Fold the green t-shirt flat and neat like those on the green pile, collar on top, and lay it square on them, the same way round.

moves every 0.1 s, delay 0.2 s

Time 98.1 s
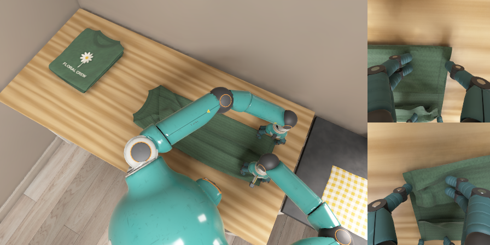C567 R579783304500600500413500550059t500461645i512537647m488537647e615709241 L603783346500600500586500450059t500539645i512462647m488462647e534696353

L499504500
L499502500
Ri500501500 L500501500
Rm500501500
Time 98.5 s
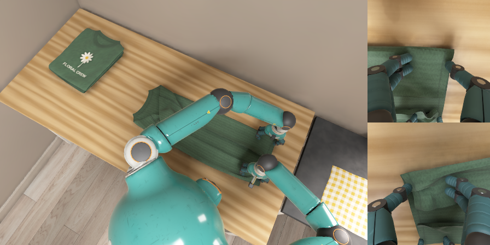C567 R579784304500600500413500550059t500461645i512537647m488537647e615710241 L603785346500600500587500450059t500539645i512462647m488462647e534697353

Lt500501501
Rm500500501 Lt500500501m500501500e501497498
R500502501t500504500i500497500m500497500 L499501500t500495500i500504500m500504500
R499502501t500510499i500493499m500493499 L498502501t500490498i500507499m500507499
R498502501t500517497i500487498m500487498 Lt500483496i500513498m500513498
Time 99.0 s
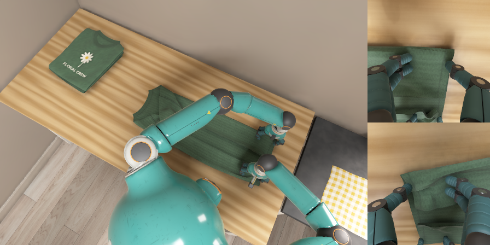C567 R579784304500600500413500550059t500461645i512537646m488537647e615710241 L602785346500600500586500450058t500538646i512463647m488463647e534696352

R498502501t500523494i500482496m500482496 L498502502t500480495i500516497m500516497
R499502501t500517496i500485498 Lt500486497
R499501501t500508498i500491499m500491499 L499500501t500493499i500508499m500508499
R498500501t500499501i500499501m500499501 L498500501t500502502i500501501m500501501
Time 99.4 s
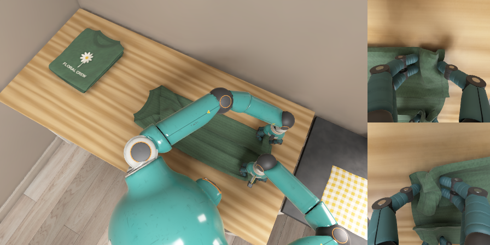C567 R578785305500600500413500550022t500483641i512521644m488522644e615710242 L602785346500600500586500450025t500519641i512477644m488477644e534696353

R498500501t500492503i500505502m500505502 L498500502t500508503i500496502m500496502
R498500501t500488504i500508503m500508503 L498500502t500511503i500493502m500493502
R498500501i500506502m500506502 Lt500508503i500495502m500495502
R498501501t500493503i500505502m500505502 L498501501t500505502m500496501
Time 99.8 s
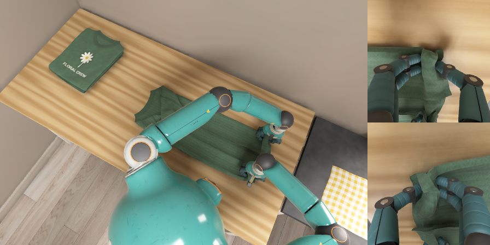C567 R577785305500600500413500550028t500478643i512522645m488523645e615710242 L601785347500600500586500450030t500523644i512477645m488477646e533695354

R498501501t500497501i500502501m500502501 L498501502t500500501i500501501m500500501
R498501501t500504499i500498500m500498500 L498501502t500495499i500503499m500504499
R498502501t500511497i500492498m500492498 L498501501t500487497i500509498m500509498
R498502502t500519494i500487496m500487496 L498501501t500480493i500514496m500515496
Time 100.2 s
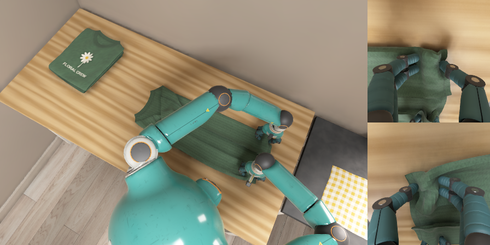C567 R576784306500600500413500550035t500473645i512524646m488525646e614710243 L600785347500600500586500450034t500527645i512476646m488476646e532695355

Rt500523491i500482494m500482494 L498501502t500478492i500517495m500518495
R499501501t500519492i500485495m500485495 L498500502i500514496
R498500501t500512496i500489498m500489498 L498500501t500491497i500509498m500509498
R498500501t500508498i500492499m500492499 L498501501t500494499i500506499m500507499
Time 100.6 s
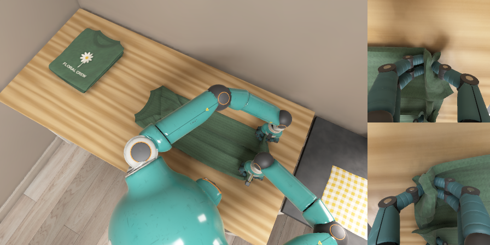C567 R576785306500600500413500550006t500490640i512513643m488513643e614711244 L599785348500600500586500450007t500511641i512487643m488487644e532695356

R498501501t500509497i500491498 L498501501i500506499
R497501501i500491497m500491497 L498501501
R497501501t500511496i500490497m500491497 L498501501t500490496i500508497m500508497
R498501501m500491497 L498501501i500509497m500509497
